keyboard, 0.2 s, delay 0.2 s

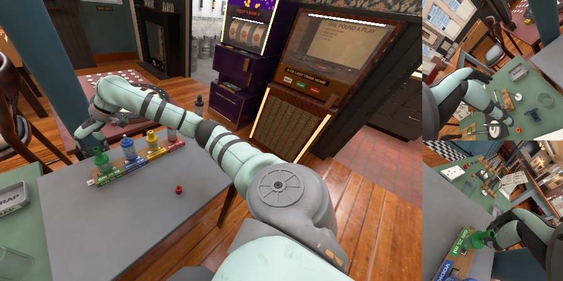R -319 386 343, 0 100 0, -87 0 -50, 14, tips 13 26 104, 18 52 105, 3 52 105. L -482 233 28, 0 100 0, 79 0 -61, 81, tips 13 10 103, 18 -89 104, 3 -90 105. Base. Head -52 37. Camera 517, 7 66 74, 99 -11 0

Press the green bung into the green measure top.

R> d1 f7 x13 thumb 1 4 -2 index 1 -3 -1 middle 1 -1 0
